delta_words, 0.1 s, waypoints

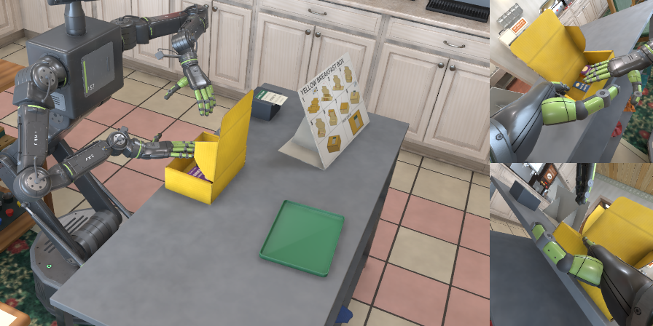R -145 1115 1525, 52 85 11, 82 -53 20, 93, tips 116 43 47, 22 149 90, 4 153 102, -17 145 97, -48 126 80. L -98 968 1679, 2 100 -9, -57 8 82, 76, tips 107 -24 78, 22 -115 119, 4 -115 124, -14 -111 119, -31 -108 100. Base. Camera 1946, 5 58 81, 100 -8 0

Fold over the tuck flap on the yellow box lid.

R left 1 down 16 near 4 tipleft 2 close 2t500500500i501497504m500500500r500500500l506498504 L up 25 near 26 cw 2 open 7t451525539i498516506m500514502r501510502l503505503 B500500500
